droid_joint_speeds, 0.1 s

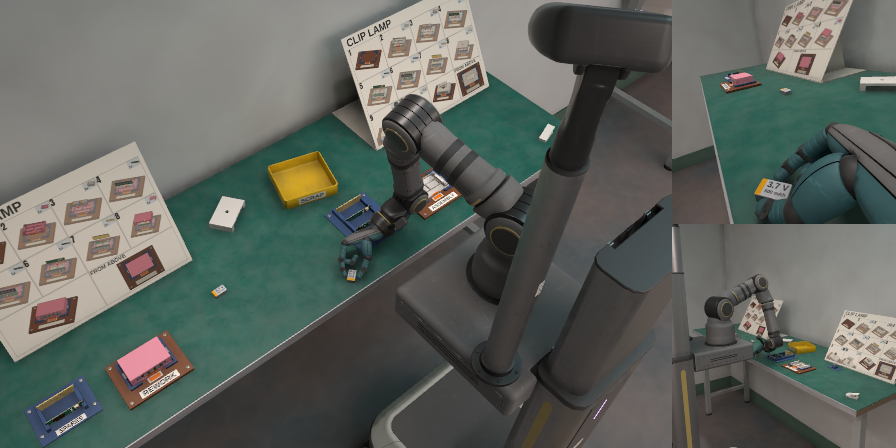R joints -14 61 -18 117 -83 -76 69, 335 159 12, -51 60 -62, 76 65 0, 11, tips 13 22 105, 13 55 106, 5 36 63. Torso joints 577. Base. Camera -338 738 1252, 50 -40 -77, -63 -77 -1

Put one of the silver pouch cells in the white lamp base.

[0.00, 0.00, 0.00, 0.00, 0.00, 0.00, 0.00, 0.95, 0.000, 0.000, 0.000, 0.005, -0.017, 0.001, 0.000, 0.000, 0.000, 0.000, 0.000, 0.000, 0.00]
